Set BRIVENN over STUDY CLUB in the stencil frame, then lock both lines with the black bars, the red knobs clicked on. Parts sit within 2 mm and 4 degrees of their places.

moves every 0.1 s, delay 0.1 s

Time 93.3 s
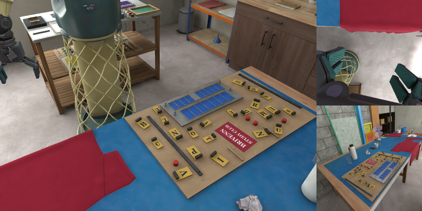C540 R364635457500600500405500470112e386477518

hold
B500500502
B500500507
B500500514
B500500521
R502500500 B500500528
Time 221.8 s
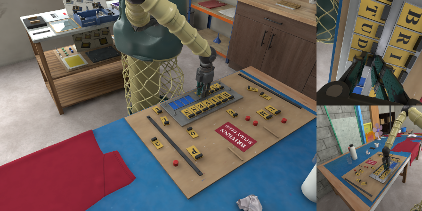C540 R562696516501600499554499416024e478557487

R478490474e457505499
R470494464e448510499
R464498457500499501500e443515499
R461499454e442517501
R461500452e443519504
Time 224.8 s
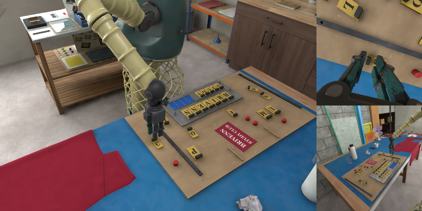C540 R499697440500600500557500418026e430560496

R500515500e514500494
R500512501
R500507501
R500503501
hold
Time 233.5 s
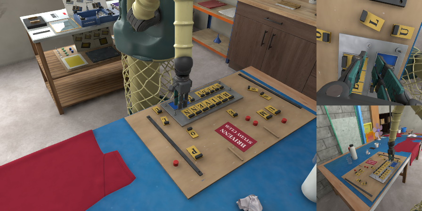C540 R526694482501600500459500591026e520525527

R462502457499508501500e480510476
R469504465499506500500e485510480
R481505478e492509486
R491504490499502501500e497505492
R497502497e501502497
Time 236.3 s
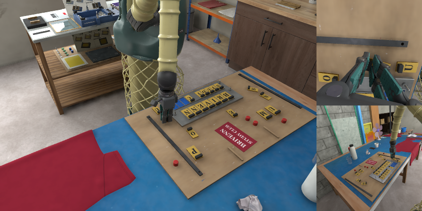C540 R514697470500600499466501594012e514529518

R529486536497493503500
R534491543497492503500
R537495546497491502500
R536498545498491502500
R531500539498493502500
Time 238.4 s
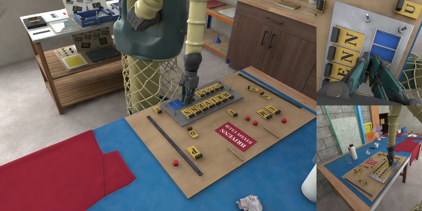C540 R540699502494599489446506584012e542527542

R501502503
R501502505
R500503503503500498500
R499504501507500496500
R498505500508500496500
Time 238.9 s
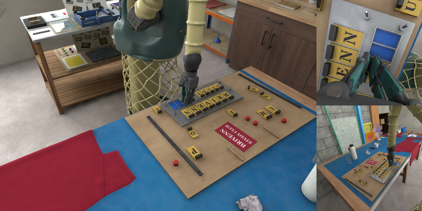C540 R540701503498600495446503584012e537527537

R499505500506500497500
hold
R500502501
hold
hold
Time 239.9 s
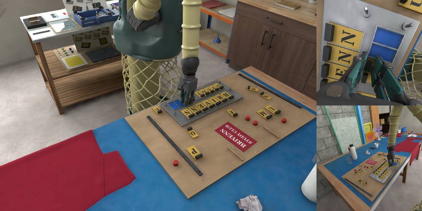C540 R540701503500600499446501584021e531527531

hold
R500497501
R499492501
R495487499
R488484495500500500503
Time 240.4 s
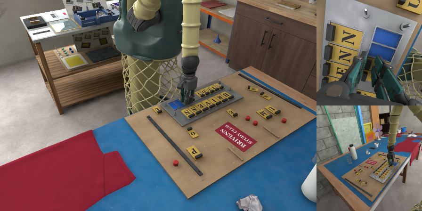C540 R539698502500600499446501584022e529525533

R474486489
R460490483
R448495478
R443499476
R448503479
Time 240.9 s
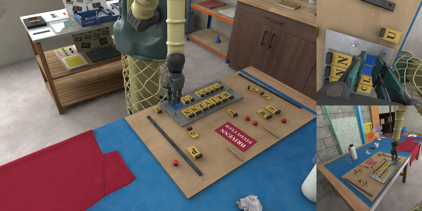C540 R513694491501600500446501584025e510521527

R458504482500499501500e468504482
R473504488
R486504494
hold
R500500500
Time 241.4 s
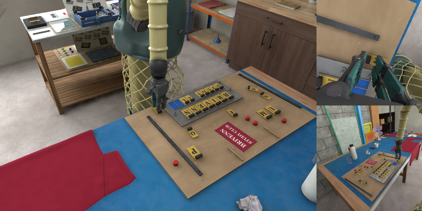C540 R503696487501600500445500584025e499523520

hold
hold
R500506500
R500512500
R500515500
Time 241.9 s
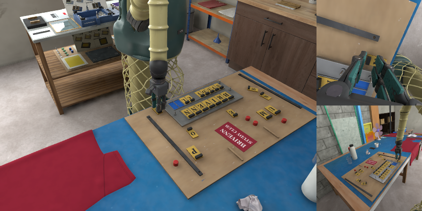C540 R503699487500600500445500584025e500525518

R500515500
R500512501
R500508501
hold
hold
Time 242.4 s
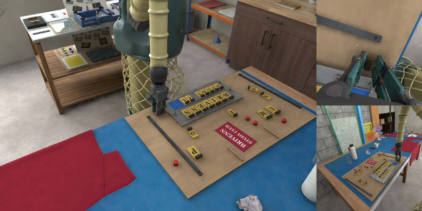C540 R503704487500600500445500584025e500529513

R500499500500500500476
R500500500
hold
hold
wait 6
R500496500
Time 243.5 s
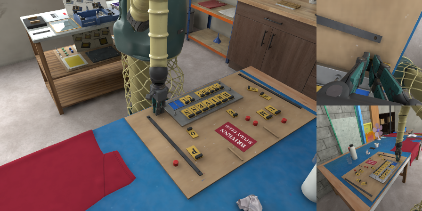C540 R503704487500600500445500584012e500529513

R501491501
R507485503
R515481505498500501500
R530480511497500502500
R545482516496500503500
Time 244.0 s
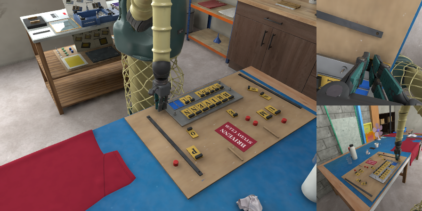C540 R510696489499600498445502584012e508523523

R551488518495500503500
R550495519495501502500
R537501514497500501500
R522504508498500500500
R509506503
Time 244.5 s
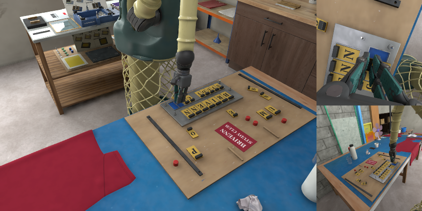C540 R532694497494599490446505584012e533523541

R502505501
hold
hold
hold
R500500500
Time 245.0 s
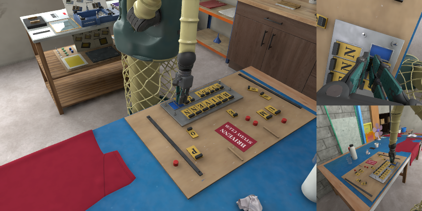C540 R532695497495599490446506584012e533523539

R500501500
R501505500
R501509500
R501510500
R500508500
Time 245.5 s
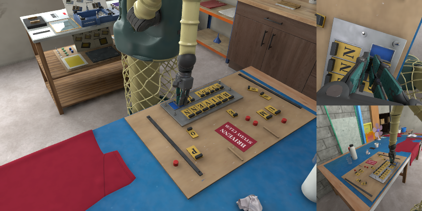C540 R533698497495599490446506584012e534526536

R500505501
R500503502
R501503503
R501503505
R500505504503500499500
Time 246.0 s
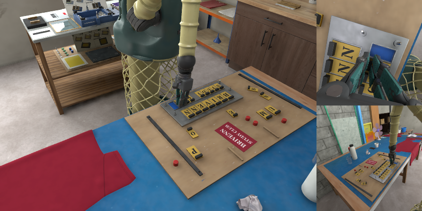C540 R533700498495599490446506584012e534526535

R500506500506500497500
R499505500507500496500
R499504500506499496500
R499504500
R500503501501500500500
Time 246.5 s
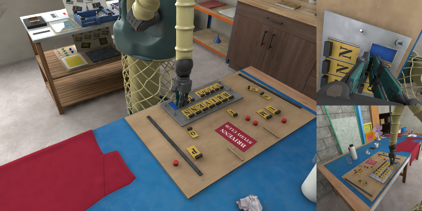C540 R532701498501600500445501584012e524527526

hold
hold
R500503501500500500510
hold
R500503501500500501500
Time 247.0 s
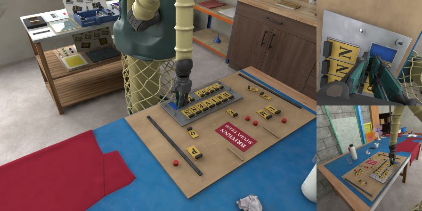C540 R533701498501600500446501584021e524527526

hold
hold
R500502500
hold
hold
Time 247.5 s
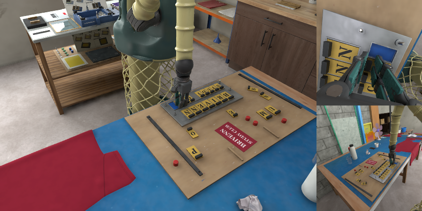C540 R533701498500600500446500584021e525527526

hold
R500498501
R500494501
R504487502500499500500
R511483505500498500504
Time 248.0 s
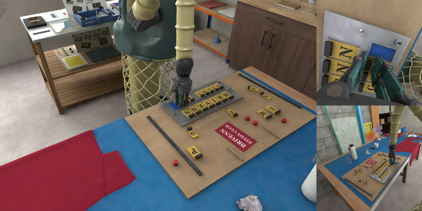C540 R533699498500600500445500584022e525525529

R526485511500495500500
R540490517500493500500
R551495521500491500500
R558498524500490500500e532503528
R561500525500489500500
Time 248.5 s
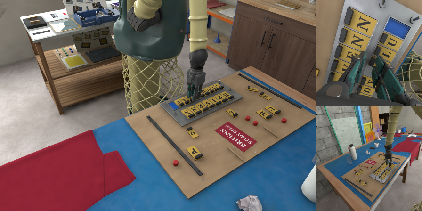C540 R559694509499600499432500574026e539523545

R561500526500488499500
R562499526500489499500
R562499526501489499500
R562500526501489499500
R562500525500489499500
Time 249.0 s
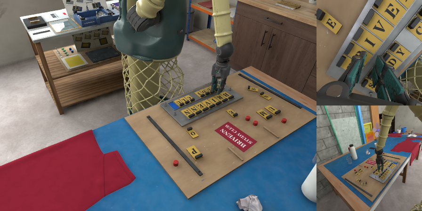C540 R589694522499600500420500559026e557528563

R562500526500488499500e522512521
R561500526501488499500e514511505
R561500525501489499500e512512496
R559500523500490499500e512513493
R552502521500491499500e511514490
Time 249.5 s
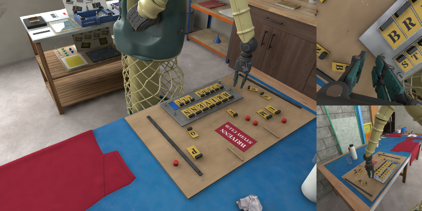C540 R623694536499600499409499541026e567535569

R541504518501492499500e511514493
R526504510501495499500e508511495
R513503504500498499500e503506493
R504502502
R501501500
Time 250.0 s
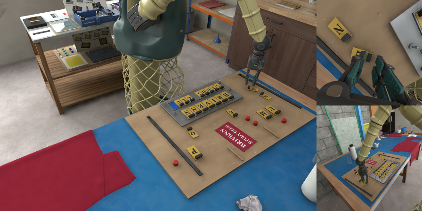C540 R635696542499600500406500534026e571540567

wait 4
R500499500
hold
hold
hold
R499505500
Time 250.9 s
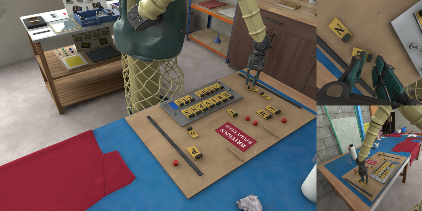C540 R636696542500600500406500534026e571540566

R499511500
R500515500
R500515500
R500512500
R500508500
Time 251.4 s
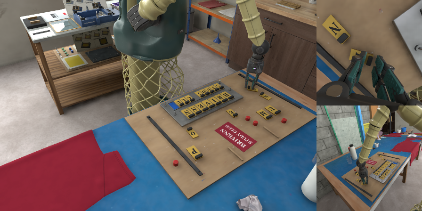C540 R635702542500600500406500534026e574545565

hold
R499501501
R499500501500500500475
hold
R500500500
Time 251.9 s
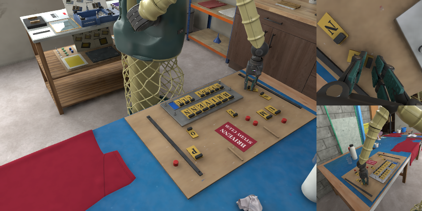C540 R635704542500600500406500534018e574545565

hold
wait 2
R500496500
R500491500
R496486498500498500500
R490482496500494500500
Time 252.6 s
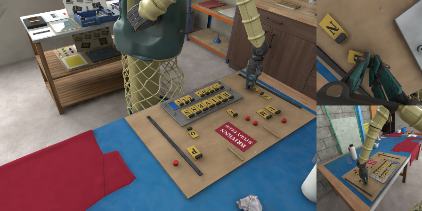C540 R635701542500600500406500533012e572543565

R478480490501486500500
R465482484501478500500
R454488480502470501500e461482459
R447493477502465501500e457486453
R444497475502464502500e456489454
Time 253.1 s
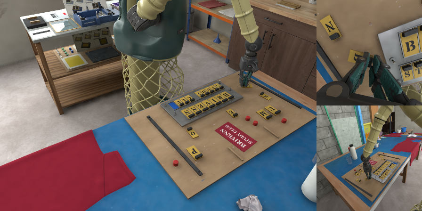C540 R617693534499600502400500493012e554533548

R443499476501463502500e457492458
R443500476500463502500e457494462
R442500475500463502500e456495465
R442500474500463502500
R443500474500463503500
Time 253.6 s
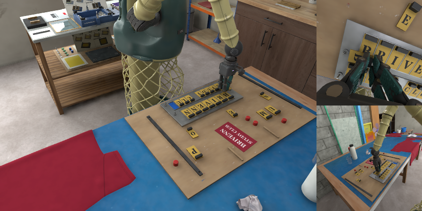C540 R586692520496600502429498430012e528529526

R443500475500463503500
R443500475499463503500e450499476
R442499474499463502500e449498480
R442500474499463502500e449498484
R443500475498463502500e448499487
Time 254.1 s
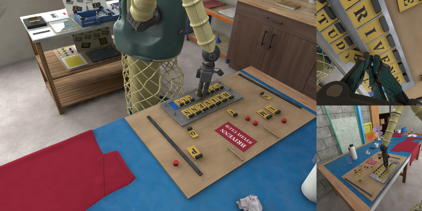C540 R554692505493600497492497400012e499529513

R444499476498464503500e447500490
R450499478498468502500e451501494
R459501481498474502500e460502497
R473503488498482502500e478502498
R486504493498490501500
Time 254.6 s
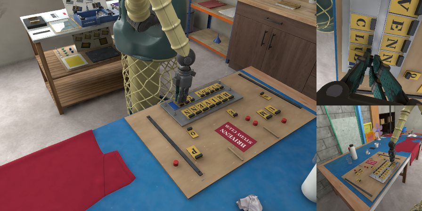C540 R528693494495599491550495413012e474530509

R495504496499496501500
R498504499
hold
R500500500
hold
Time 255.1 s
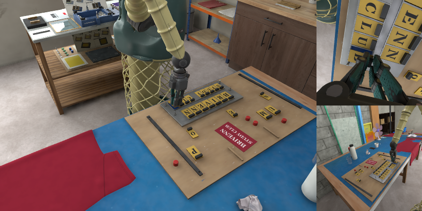C540 R525695492494599490555494417012e476530508

hold
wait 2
R501503501
R501507502
R501508502
R501506501
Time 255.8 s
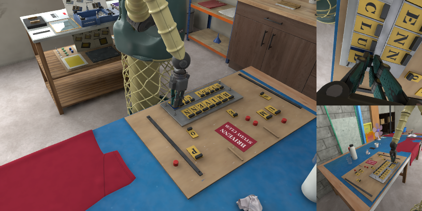C540 R526697493494599490555495416012e479531507

R500504501
R500503501
R501503503
R501503505501500500500
R500504503504500498500
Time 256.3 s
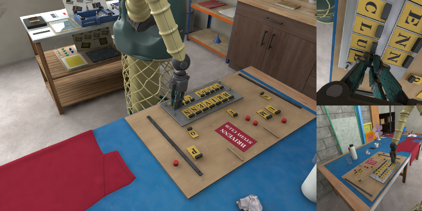C540 R526698494494599489555494416012e481531507

R500505501507500496500
R499506500507500496500
R499507499506500498500
R500505500503500499500
hold
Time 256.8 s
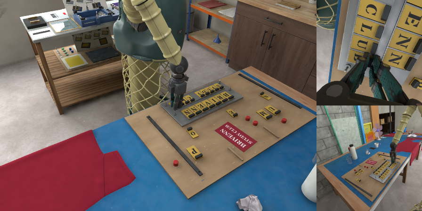C540 R525700493499600500554500416012e465539501

R501503501500500500500
hold
R501503501501500500510
hold
hold
